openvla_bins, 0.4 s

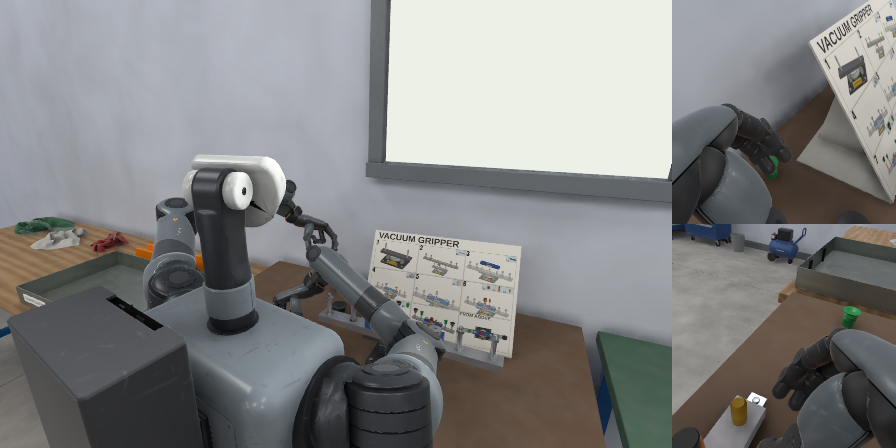R -145 285 975, -17 97 -16, -93 -10 36, 35, tips 17 21 124, 26 73 125, 6 73 125, -13 40 67. L -43 85 1188, 26 96 -12, -87 18 -47, 63, tips 17 -7 123, 27 -87 125, 6 -87 124, -13 -40 66. Base. Camera 648, -1 -95 -31

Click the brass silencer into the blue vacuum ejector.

128 128 128 128 128 128 93 128 128 128 128 128 128 128 128 128 128 128 128 125 123 159 119 77 103 168 128 128 128 128 128 128 128 128 128 128 128 128 128 128 128
